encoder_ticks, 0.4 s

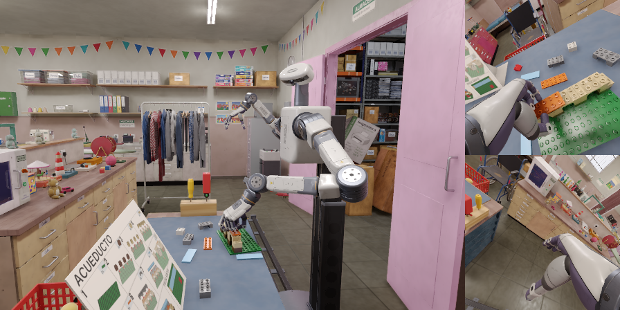R joints -44 73 89 122 92 -98 15, 339 -477 451, 0 0 -100, 100 0 0, 96, tips 15 -12 123, 21 106 124, 4 106 125, -13 107 122, -28 104 102. L joints -19 58 -5 123 32 -59 51, 411 343 77, -4 -16 -99, -97 -21 8, 17, tips 17 -25 106, 17 -68 108, 6 -45 63, -10 -42 56, -22 -42 51. Torso joints 801. Base. Camera 491 1399 522, -7 -99 -13, -100 7 0
1546,2877,3064,3438,3094,933,2221,96,15,-12,123,21,106,124,4,106,125,-13,107,122,-28,104,102,1833,2708,1997,3449,2414,1381,2630,17,17,-25,106,17,-68,108,6,-45,63,-10,-42,56,-22,-42,51,801,0,0,2048

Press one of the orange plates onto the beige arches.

1546,2878,3064,3438,3094,933,2222,96,15,-12,123,21,106,124,4,106,125,-13,107,122,-28,104,102,1833,2716,2007,3460,2424,1371,2633,23,16,-20,107,16,-73,108,6,-43,69,-10,-41,59,-22,-41,54,801,0,0,2048
